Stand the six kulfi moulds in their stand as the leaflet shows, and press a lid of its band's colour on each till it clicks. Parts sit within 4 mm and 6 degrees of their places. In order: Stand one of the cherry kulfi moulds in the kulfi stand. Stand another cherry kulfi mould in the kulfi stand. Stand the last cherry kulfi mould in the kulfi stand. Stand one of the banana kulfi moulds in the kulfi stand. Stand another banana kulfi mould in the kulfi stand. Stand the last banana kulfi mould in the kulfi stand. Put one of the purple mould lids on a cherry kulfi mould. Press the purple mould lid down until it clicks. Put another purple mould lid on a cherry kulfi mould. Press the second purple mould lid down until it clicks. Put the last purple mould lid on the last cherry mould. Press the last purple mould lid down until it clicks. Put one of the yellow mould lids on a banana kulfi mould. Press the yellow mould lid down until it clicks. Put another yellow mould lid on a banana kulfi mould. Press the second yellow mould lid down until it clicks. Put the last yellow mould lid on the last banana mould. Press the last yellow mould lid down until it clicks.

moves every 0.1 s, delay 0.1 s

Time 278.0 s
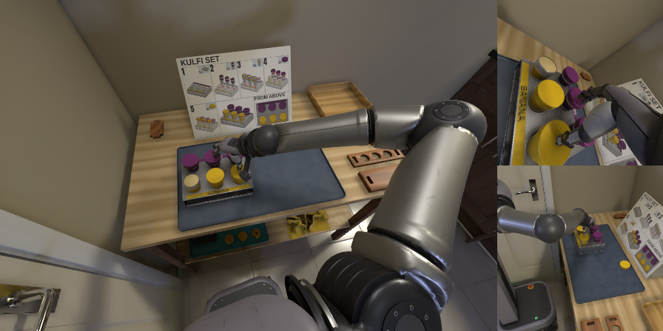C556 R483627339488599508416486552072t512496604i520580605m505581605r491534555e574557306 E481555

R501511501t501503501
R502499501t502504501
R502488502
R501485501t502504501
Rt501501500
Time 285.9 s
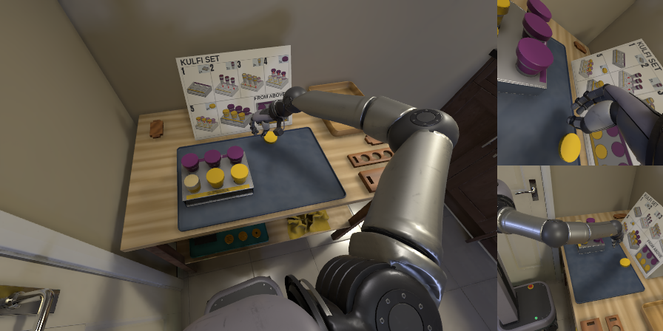C556 R509633375500600502413498549029t513519605i521560606m505561606r491534555e572566308 E481555

R515513515505487499500i499519499m500519499
R514513514505487499500
R514513514505487500500
R514513514505487500500i500501500m500501500
R515513515505487500500
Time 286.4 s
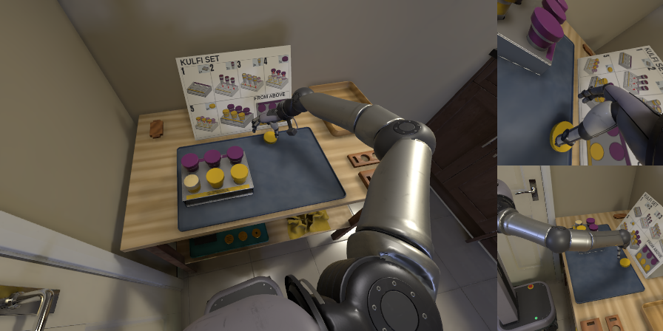C556 R516639382499600509405496531075t513495605i520583605m505584605r491534555e569574310 E481555

R515512515506488499500
R511509511505491499500
R506505506
R501501501501498500500
hold
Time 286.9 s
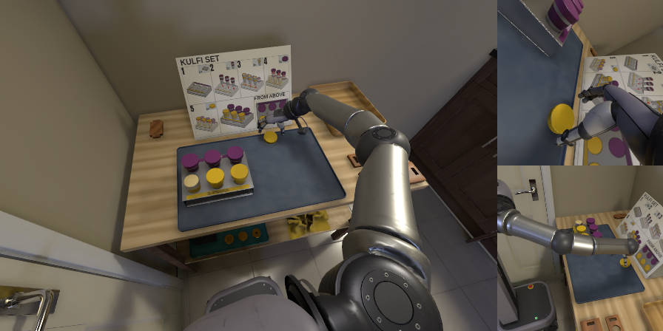C556 R521643388497599515402495517076t513495605i520584605m505584605r491534555e564579312 E481555

hold
hold
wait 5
R500508501t500504500i500495500m500495500
R500518502
R499523503i500495500m500495500
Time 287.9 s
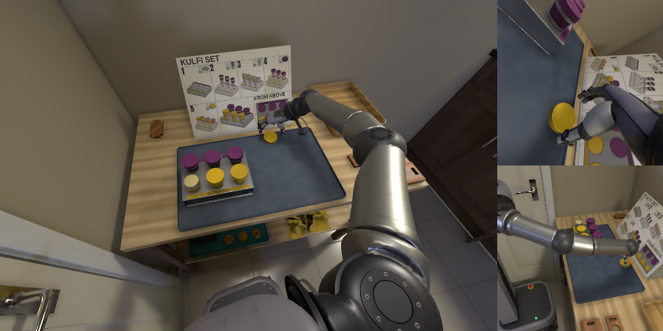C556 R521646388497599515401495516069t513499605i520579605m505580605r491534555e563580313 E481555

R498520502t500503499i500495500m500495500
R499512501t500503500i500495500m500495500
Rt500504500i500495500m500495500
Rt500505500i500495500m500495500
Ri500495500m500495500
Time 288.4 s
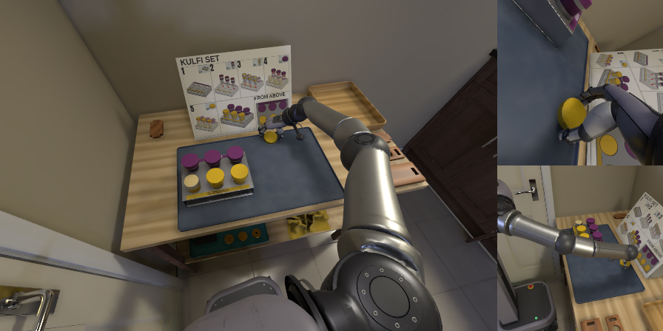C556 R521652389497599515401495516056t513504605i520572605m505573605r491534555e559584313 E481555

Rt500504500i500495500m500495500
Rt500504500i500495500m500495500
Rt500499500i500501500m500495500
Rt500505500i500498500m500499500
Rt500514499i500495499m500496499r500500498
Rt501522498i499490499m500493498
